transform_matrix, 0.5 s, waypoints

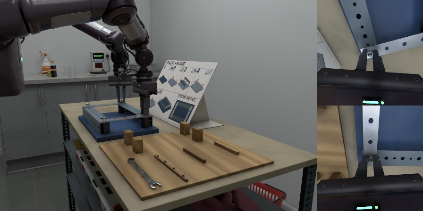R 545 -3 80, 0 0 -100, -11 99 0, 13. L 546 277 81, 0 0 -100, -93 37 0, 13. Base. Camera 149 -899 309, 44 87 -20, 89 -45 -1
right matrix: -0.994 -0.107 -0.003 0.545 -0.107 0.994 -0.004 -0.003 0.004 -0.004 -1.000 0.080; gripper: 0.013
left matrix: -0.365 -0.931 0.002 0.546 -0.931 0.365 0.000 0.277 -0.001 -0.002 -1.000 0.081; gripper: 0.013
base: 0.000 0.000 0.000

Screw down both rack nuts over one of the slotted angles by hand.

right matrix: -0.986 -0.164 -0.003 0.545 -0.164 0.986 -0.002 -0.002 0.003 -0.002 -1.000 0.081; gripper: 0.021
left matrix: -0.306 -0.952 0.000 0.545 -0.952 0.306 -0.001 0.277 0.001 -0.001 -1.000 0.080; gripper: 0.021
